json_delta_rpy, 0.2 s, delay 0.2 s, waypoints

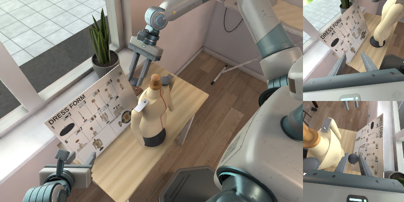R 574 -23 320, -1 53 -85, 100 3 0, 41. L 514 321 268, 41 -53 -74, -79 -61 0, 60. Base. Camera 194 383 948, 34 -48 -81, -79 -62 4

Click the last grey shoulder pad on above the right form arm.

{"right": {"position": {"x": -44.3, "y": 61.9, "z": 88.6}, "rotation": {"roll": 0.0, "pitch": 0.2, "yaw": 3.0}, "grip": 0.24}, "left": {"position": {"x": -0.4, "y": -0.9, "z": 0.2}, "rotation": {"roll": 0.1, "pitch": 0.0, "yaw": -0.2}}, "base": {"forward": -0.2, "left": 0.8, "turn_left": 0.0}}
